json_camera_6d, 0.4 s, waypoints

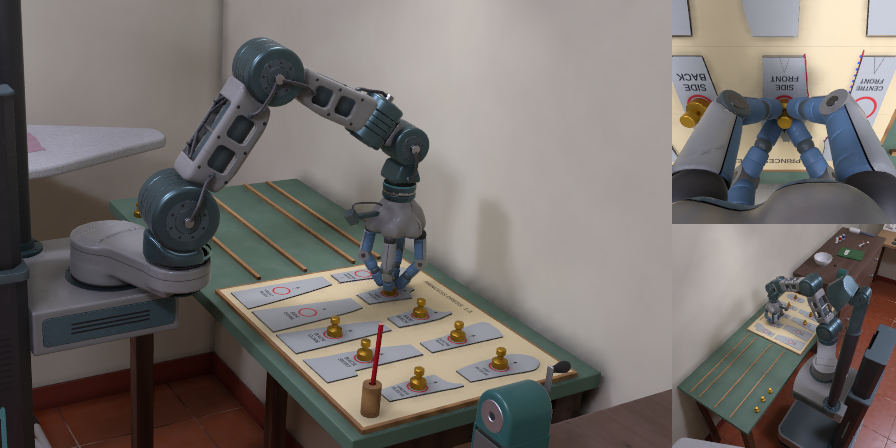R 101 101 1833, -7 93 36, 25 -33 91, 15, tips 0 -16 157, 17 0 157, 0 18 157, -16 0 157. Base. Camera 770, 7 -93 -35
{"arm": {"position": [0.101, 0.101, 1.833], "rotation": [-0.965, -0.149, 0.213, 0.252, -0.329, 0.910], "gripper": 0.015, "thumb": [0.000, -0.016, 0.157], "index": [0.017, 0.000, 0.157], "middle": [0.000, 0.018, 0.157], "ring": [-0.016, 0.000, 0.157]}, "base": [0.000, 0.000, 0.000]}

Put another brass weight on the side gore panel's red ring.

{"arm": {"position": [0.101, 0.093, 1.830], "rotation": [-0.965, -0.150, 0.213, 0.252, -0.329, 0.910], "gripper": 0.029, "thumb": [0.000, -0.024, 0.157], "index": [0.024, 0.000, 0.157], "middle": [0.000, 0.024, 0.157], "ring": [-0.025, 0.000, 0.157]}, "base": [0.000, 0.000, 0.000]}
